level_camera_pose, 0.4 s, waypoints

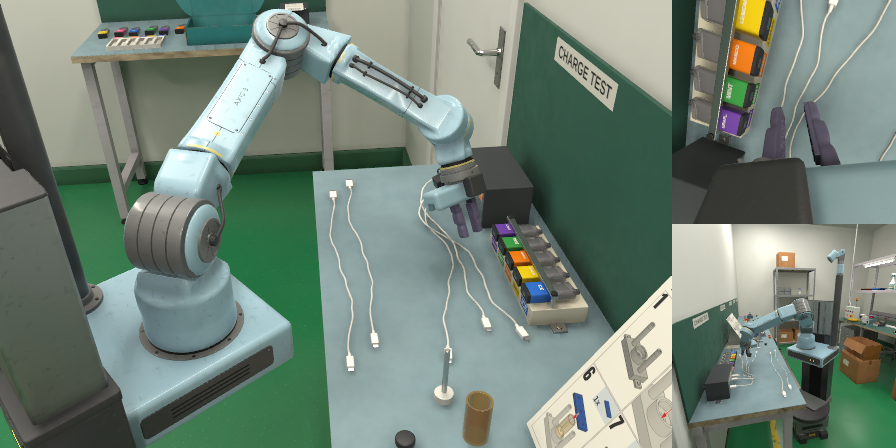R 230 630 962, 26 88 -39, -84 1 -54, 21. Base. Camera 1525, -2 54 84, 100 3 0
R557658491526588461416501446021 B500500500

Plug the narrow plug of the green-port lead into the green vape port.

R560666458504589455400500492021
